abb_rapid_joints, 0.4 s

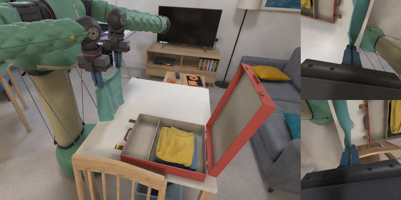R joints 93 85 -91 140 94 -88 -35, 481 -385 329, 0 7 -100, 100 0 0, 5. L joints 81 12 -81 122 85 -97 19, 483 -179 328, 0 -7 -100, -100 1 0, 3. Torso joints 756. Base. Camera 815 -924 668, -17 81 -57, 97 23 3
T_ROB_R: MoveAbsJ [92.9,85.3,-90.5,139.8,93.8,-88.2,-35.3], vmax, fine, tool0;
T_ROB_R: g_MoveTo 4.5;
T_ROB_L: MoveAbsJ [81.1,11.7,-80.7,122.2,84.8,-97.0,18.7], vmax, fine, tool0;
T_ROB_L: g_MoveTo 2.7;
Set_torso [755.6];
Set_base [0.0,0.0,0.0];

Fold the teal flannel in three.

T_ROB_R: MoveAbsJ [91.6,79.8,-90.0,141.5,92.9,-87.3,-28.0], vmax, fine, tool0;
T_ROB_L: MoveAbsJ [80.4,17.3,-80.4,126.4,85.1,-97.0,17.5], vmax, fine, tool0;
T_ROB_L: g_MoveTo 3.6;
